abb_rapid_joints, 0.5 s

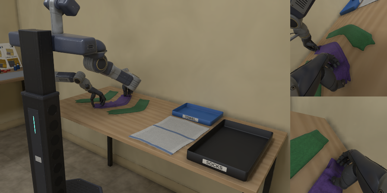R joints 14 61 -75 55 42 -49 25, 661 -41 18, 2 0 -100, 94 33 2, 45, tips 15 15 123, 21 75 125, 4 73 125, -12 74 121, -28 75 109. L joints 45 47 -111 116 15 -66 47, 363 5 16, 2 -1 -100, -81 58 -2, 48, tips 15 -17 124, 21 -80 123, 5 -79 124, -12 -73 122, -27 -76 109. Torso joints 570. Base. Camera -1000 -1082 661, 84 44 -32, 47 -88 3
T_ROB_R: MoveAbsJ [14.1,61.0,-74.5,54.9,42.0,-49.4,25.4], vmax, fine, tool0;
T_ROB_R: g_MoveTo 44.6;
T_ROB_R: Set_thumb [15.0,14.5,123.1];
T_ROB_R: Set_index [20.7,75.0,124.7];
T_ROB_R: Set_middle [3.9,73.1,125.0];
T_ROB_R: Set_ring [-12.1,73.9,121.3];
T_ROB_R: Set_little [-28.0,75.2,109.1];
T_ROB_L: MoveAbsJ [44.9,46.5,-111.4,115.8,15.4,-65.8,47.3], vmax, fine, tool0;
T_ROB_L: g_MoveTo 47.6;
T_ROB_L: Set_thumb [14.7,-16.7,124.0];
T_ROB_L: Set_index [20.8,-79.7,123.5];
T_ROB_L: Set_middle [4.7,-78.8,124.0];
T_ROB_L: Set_ring [-12.3,-73.4,121.6];
T_ROB_L: Set_little [-27.5,-75.6,109.3];
Set_torso [569.8];
Set_base [0.0,0.0,0.0];

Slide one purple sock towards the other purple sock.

T_ROB_R: MoveAbsJ [13.3,61.3,-74.1,53.5,42.5,-48.9,24.8], vmax, fine, tool0;
T_ROB_R: g_MoveTo 34.8;
T_ROB_R: Set_thumb [15.2,24.2,123.4];
T_ROB_R: Set_index [20.9,69.5,124.8];
T_ROB_R: Set_middle [3.9,70.4,124.6];
T_ROB_R: Set_ring [-12.2,67.2,121.3];
T_ROB_R: Set_little [-27.7,69.4,109.1];
T_ROB_L: MoveAbsJ [45.6,46.5,-112.2,116.3,15.0,-65.8,47.5], vmax, fine, tool0;
T_ROB_L: g_MoveTo 18.7;
T_ROB_L: Set_thumb [15.9,-39.2,120.0];
T_ROB_L: Set_index [20.8,-70.7,124.4];
T_ROB_L: Set_middle [4.1,-74.3,124.2];
T_ROB_L: Set_ring [-12.2,-73.6,121.6];
T_ROB_L: Set_little [-27.4,-75.9,109.2];
Set_base [-0.2,0.1,0.0];
